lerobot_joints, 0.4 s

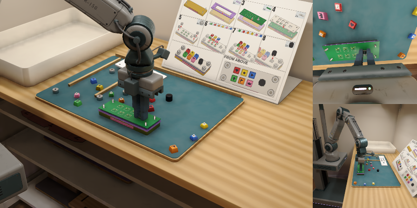R joints 8 24 -33 107 16 54 122, 447 -267 827, -1 0 -100, 17 -98 0, 11. Torso joints 344. Camera -167 -991 1428, 58 63 -52, 73 -68 0
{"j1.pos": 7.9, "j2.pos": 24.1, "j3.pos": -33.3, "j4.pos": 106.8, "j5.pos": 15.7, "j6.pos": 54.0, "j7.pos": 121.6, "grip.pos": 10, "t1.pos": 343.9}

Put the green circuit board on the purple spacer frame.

{"j1.pos": 8.1, "j2.pos": 24.3, "j3.pos": -33.2, "j4.pos": 107.2, "j5.pos": 16.0, "j6.pos": 53.5, "j7.pos": 121.3, "grip.pos": 6, "t1.pos": 343.8}
